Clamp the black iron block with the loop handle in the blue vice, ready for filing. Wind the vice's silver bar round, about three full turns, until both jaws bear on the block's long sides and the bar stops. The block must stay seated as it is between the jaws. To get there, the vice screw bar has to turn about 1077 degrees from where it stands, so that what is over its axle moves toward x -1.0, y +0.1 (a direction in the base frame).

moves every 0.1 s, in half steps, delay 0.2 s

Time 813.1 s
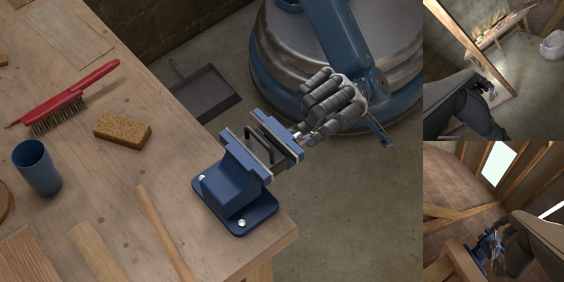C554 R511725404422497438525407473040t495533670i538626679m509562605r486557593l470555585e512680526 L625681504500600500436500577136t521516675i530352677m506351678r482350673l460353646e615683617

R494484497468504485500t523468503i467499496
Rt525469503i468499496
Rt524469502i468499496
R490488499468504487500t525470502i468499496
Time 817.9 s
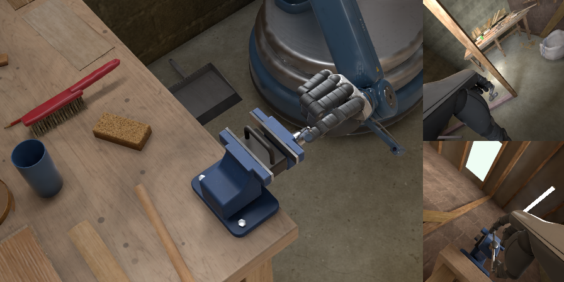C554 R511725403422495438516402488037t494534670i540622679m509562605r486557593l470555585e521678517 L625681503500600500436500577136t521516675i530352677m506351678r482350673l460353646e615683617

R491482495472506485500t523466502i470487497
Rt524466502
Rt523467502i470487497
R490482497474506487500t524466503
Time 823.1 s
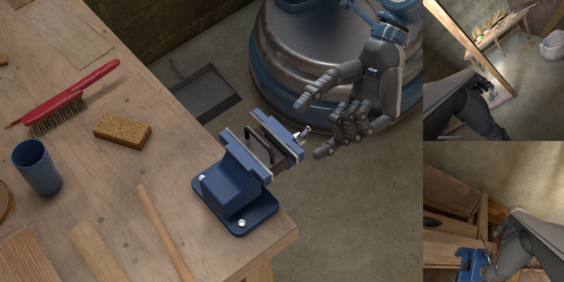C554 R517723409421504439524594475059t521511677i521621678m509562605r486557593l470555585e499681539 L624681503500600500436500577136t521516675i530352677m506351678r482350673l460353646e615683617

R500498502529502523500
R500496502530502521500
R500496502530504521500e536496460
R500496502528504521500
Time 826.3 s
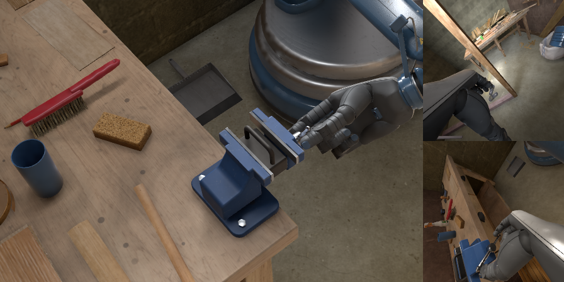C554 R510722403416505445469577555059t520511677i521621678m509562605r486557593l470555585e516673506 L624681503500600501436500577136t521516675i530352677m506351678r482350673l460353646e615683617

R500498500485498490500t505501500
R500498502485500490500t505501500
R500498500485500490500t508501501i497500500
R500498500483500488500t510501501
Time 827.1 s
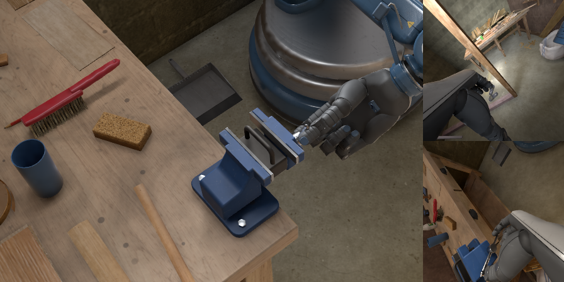C554 R510722404417506444479589541058t513511676i526620679m509562605r486557593l470555585e512676512 L624681503500600500436500577136t521516675i530352677m506351678r482350673l460353646e615683617

R500498496474500483500t524501501i491502499
R500498496472500481500t527500501i489502499
R500496496470500479500t530500502i488503499
R500496496467500477500t532500502i486503499
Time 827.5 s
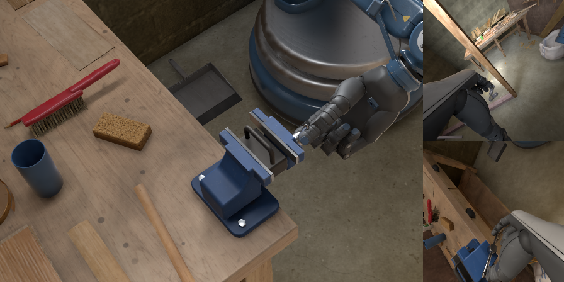C554 R510722404418506444483592535056t508513675i529619679m509562605r486557593l470555585e510676515 L624681503500600501436500577136t521516675i530352677m506351678r482350673l460353646e615683617

R499496494463498476500t535500502i485503499
R499498494461498474500i483503498
R497498494461500472500t537498501i483509497
R497498494461500472500i482513497
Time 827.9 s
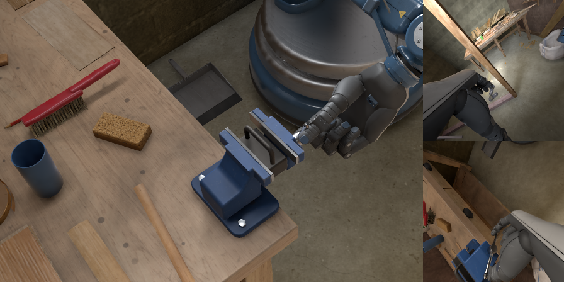C554 R510722404418506443487595529052t505515675i529614679m509562605r486557593l470555585e509677517 L624681503500600500436500577136t521516675i530352677m506351678r482350673l460353646e615683617

R499498492459500472500t545496501i481515497
R499498492459500470500t542495501i478516496
R499498492457500470500i476518496
R497498494456500468500i474519495
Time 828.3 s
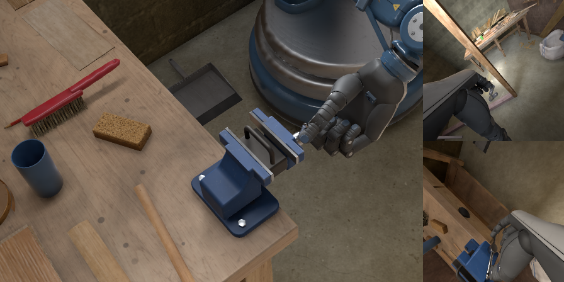C554 R510722404418507443493597522048t501518674i530612679m509562605r486557593l470555585e507678520 L624681503500600500436500577136t521516675i530352677m506351678r482350673l460353646e615683617

R497500494461498472500t543491502i472521495
Ri470522495
R498502496467500477500t543488503i469523495
Rt542487502i468524494
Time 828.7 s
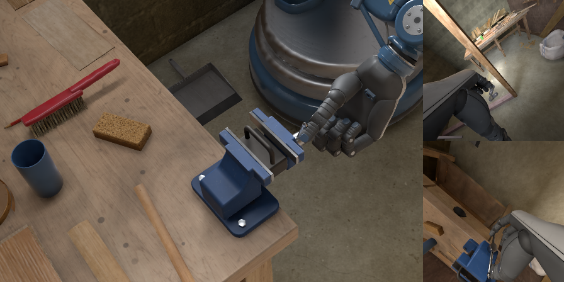C554 R510722404419507442498599515045t499521673i535613679m509562605r486557593l470555585e505678522 L624681503500600500436500577136t521516675i530352677m506351678r482350673l460353646e615683617

Rt541485502i468525493
Rt541484502i468526493
R496502496t542483503i468527493
Rt543482502i468529492
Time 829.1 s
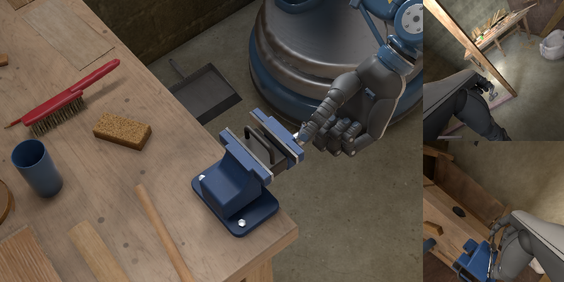C554 R510722404419507442499599514045t500521673i536614679m509562605r486557593l470555585e505678522 L624681503500600500436500577136t521516675i530352677m506351678r482350673l460353646e615683617

R496502496470500479500t542481502i468530492
R496502496469500477500t541481502i467531492
Rt542479501i467532491
R496502496470500479500t541478502i467533491
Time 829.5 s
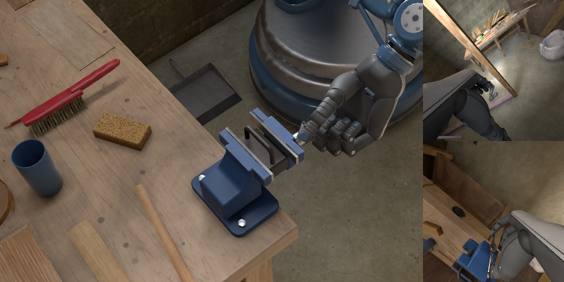C554 R510722404419507442499599513046t500521674i535615679m509562605r486557593l470555585e505678523 L624681503500600500436500577136t521516675i530352677m506351678r482350673l460353646e615683617

R496502496467502477500t541477501i466533490
Rt541476501i466535490
R494500497469500477500t542475501
R494500497469500477500t543474501i466536489
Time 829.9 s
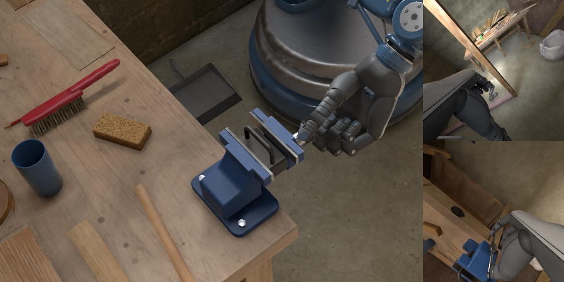C554 R510721404419507442500599511046t499522674i536615679m509562605r486557593l470555585e504679523 L624681503500600500436500577136t521516675i530352677m506351678r482350673l460353646e615683617

Rt543473500i466537488
R494500497469502477500t543471500i466538488
R494500499467500477500t543470499
Rt542469499i465538488
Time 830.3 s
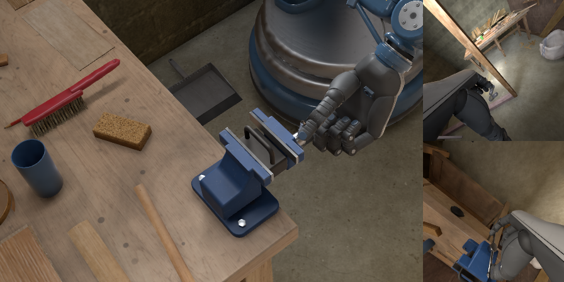C554 R510721404419506441500599510046t499522674i536616679m509562605r486557593l470555585e504679524 L624681503500600500436500577136t521516675i530352677m506351678r482350673l460353646e615683617

R494500499469502475500t542468499i465539488
R494500499469502475500t542467499
hold
R494498499469502477500t541466498
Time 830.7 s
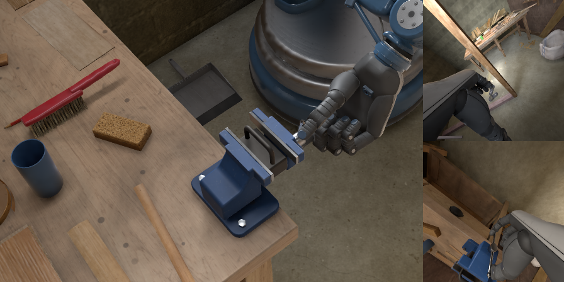C554 R510721404419506441502600508047t499521674i535616679m509562605r486557593l470555585e503679525 L624681503500600500436500577136t521516675i530352677m506351678r482350673l460353646e615683617

R492498499469502475500t540465498
R492498499469500475500t539465498
R494498499469500475500t540466498
Rt540468498
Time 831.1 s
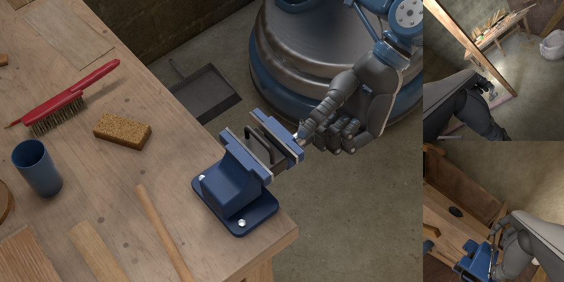C554 R510721404419506441503600507047t497521674i534616679m509562605r486557593l470555585e503679526 L624681503500600501436500577136t521516675i530352677m506351678r482350673l460353646e615683617

R496498496469502477500t540470499
R496498496467502477500t539472499
Rt535474499
R494500497469502477500t533476499
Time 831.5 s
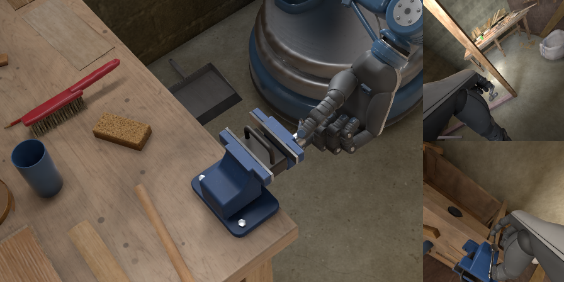C554 R510721404420506441504600506047t497521674i532617679m509562605r486557593l470555585e502679526 L624681503500600500436500577136t521516675i530352677m506351678r482350673l460353646e615683617

R496500496t536475500
R496500496470500479500t535475501
R496500496470500479500t533475501
Rt532476501
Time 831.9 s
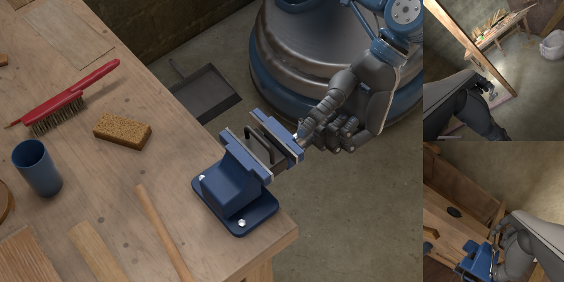C554 R509721405419507441505600504046t495522672i530617679m509562605r486557593l470555585e502679527 L624681503500600500436500577136t521516675i530352677m506351678r482350673l460353646e615683617

R498500496470502479500t530475501
Rt529476501
R498500496470500479500t527476501
R498500496470500479500t526476501
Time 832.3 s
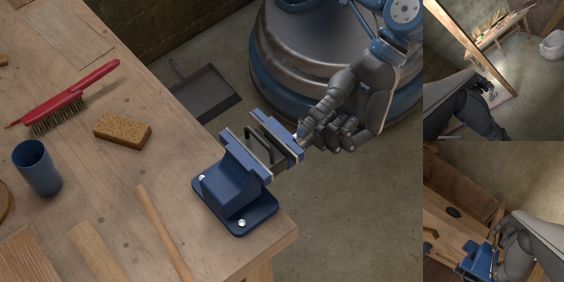C554 R509721405419507441506600503046t495522672i529617679m509562605r486557593l470555585e501679528 L624681503500600500436500577136t521516675i530352677m506351678r482350673l460353646e615683617

R498500496470500479500
R498500496470500479500
R498500496470500479500
hold
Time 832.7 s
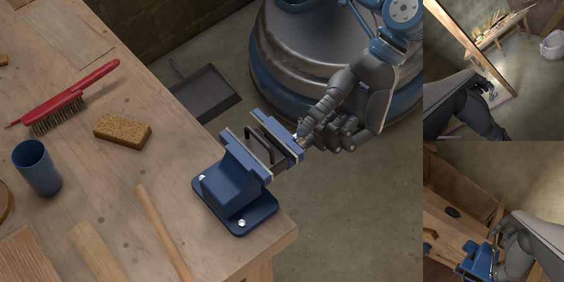C554 R509721405420507441507600502046t495522672i529617679m509562605r486557593l470555585e501679528 L624681503500600500436500577136t521516675i530352677m506351678r482350673l460353646e615683617

R498500496470502479500
hold
R498500496470500479500
R498500496470500479500
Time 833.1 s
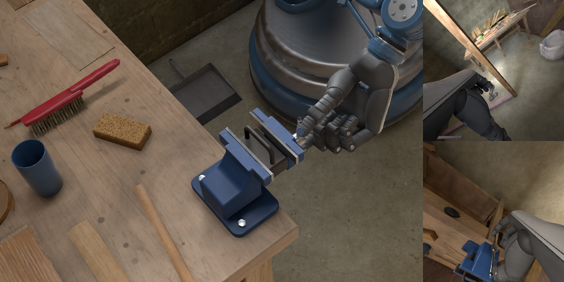C554 R509721405420507441508600500046t495522672i529617679m509562605r486557593l470555585e501679528 L624681503500600500436500577136t521516675i530352677m506351678r482350673l460353646e615683617

R498500496470500479500
hold
R497500494470502479500
R497500494469502477500
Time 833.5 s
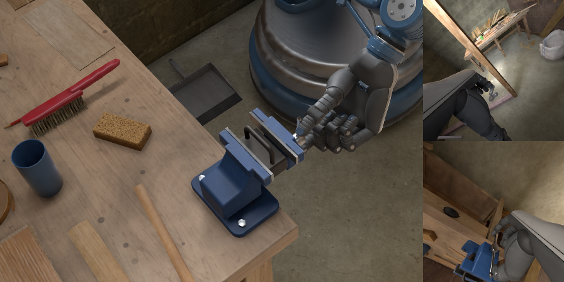C554 R509721405420507440509600499046t495522672i529617679m509562605r486557593l470555585e501680529 L624681503500600500436500577136t521516675i530352677m506351678r482350673l460353646e615683617

hold
R498500496470500479500
hold
R497500494470500479500
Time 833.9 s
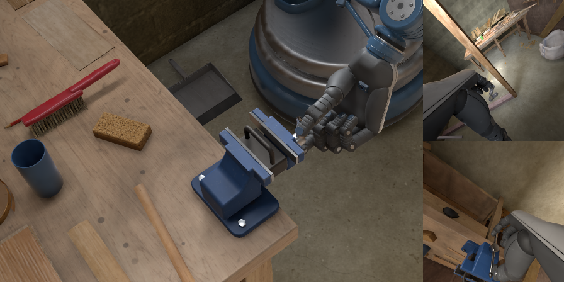C554 R509721405420507441510600498046t495522672i529617679m509562605r486557593l470555585e500680529 L624681503500600500436500577136t521516675i530352677m506351678r482350673l460353646e615683617

hold
hold
R498500496472502479500
R498500496470502479500
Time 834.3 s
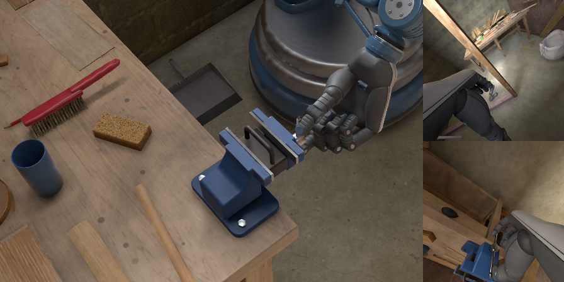C554 R509721405420507440510599497046t495522672i529617679m509562605r486557593l470555585e500680530 L624681503500600500436500577136t521516675i530352677m506351678r482350673l460353646e615683617

hold
R496498496469500477500
hold
hold
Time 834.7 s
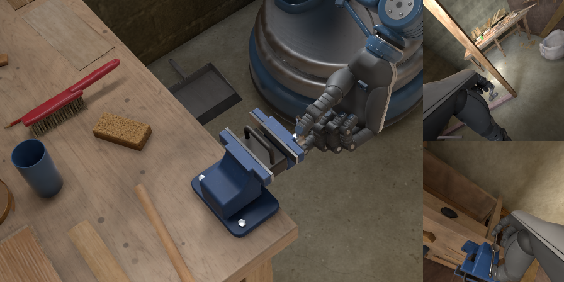C554 R509721405420506440511599496046t495522672i529617679m509562605r486557593l470555585e500680530 L624681503500600500436500577136t521516675i530352677m506351678r482350673l460353646e615683617

R496498496469502477500
Le508500497
hold
R496498496469500477500e490506537
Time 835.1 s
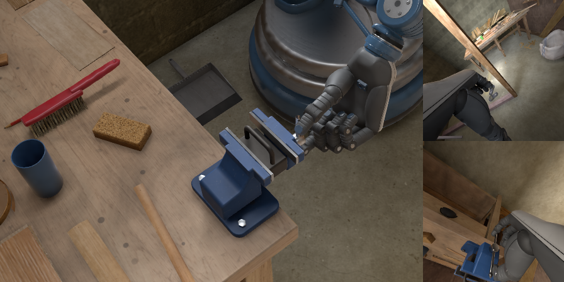C554 R509721405420506440512599494046t495522672i529618679m509562605r486557593l470555585e499680531 L624681503500600500436500577136t521516675i530352677m506351678r482350673l460353646e615683617

hold
R496498496469500477500
hold
R496498496469502477500
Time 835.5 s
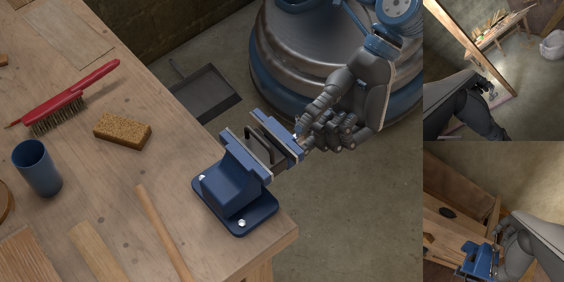C554 R509721405420506440513599493046t495522672i528618679m509562605r486557593l470555585e500680532 L624681503500600500436500577136t521516675i530352677m506351678r482350673l460353646e616683617

R496498496469502477500
R496498498469500477500
R496498498469500475500
hold
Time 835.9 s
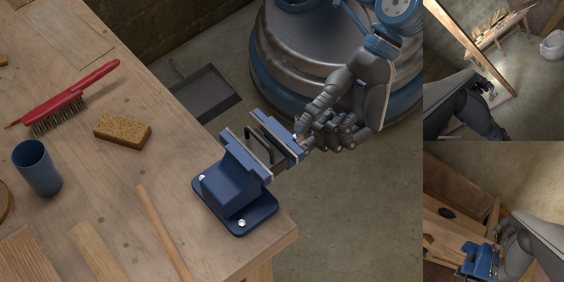C554 R509721405420506440513599492046t495522672i528618679m509562605r486557593l470555585e500680532 L624681503500600501436500577136t521516675i530352677m506351678r482350673l460353646e616683617

R496496498469502477500
R496496498467502475500
hold
hold
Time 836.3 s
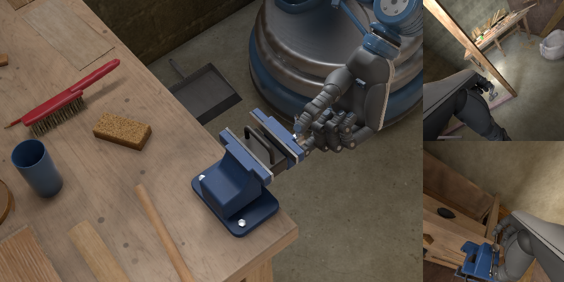C554 R509721405420506440514599491046t495522672i528618679m509562605r486557593l470555585e499680533 L624681503500600501436500577136t521516675i530352677m506351678r482350673l460353646e616683617

R496498498469500475500
hold
R496498498469500475500
hold
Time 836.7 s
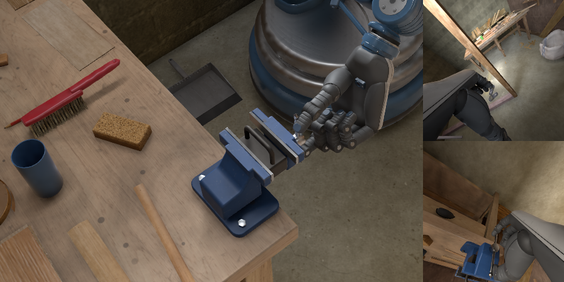C554 R509721405420506440516598489046t495523672i528618678m509562605r486557593l470555585e499680534 L624681503500600501436500577136t521516675i530352677m506351678r482350673l460353646e615683617

R496498498469502475500
hold
R496498498469500475500
hold
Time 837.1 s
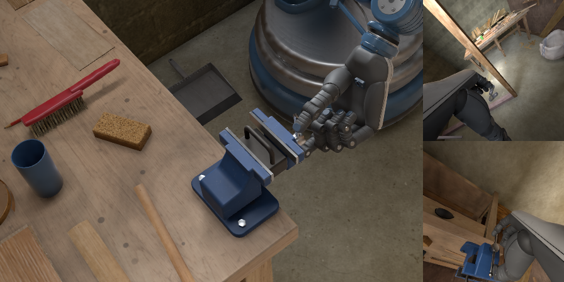C554 R509721405420506440516598488046t495523672i527618678m509562605r486557593l470555585e499680534 L624681503500600501436500577136t521516675i530352677m506351678r482350673l460353646e615683617

R496498498469502475500
R496498498469502475500
hold
R496498498469500475500
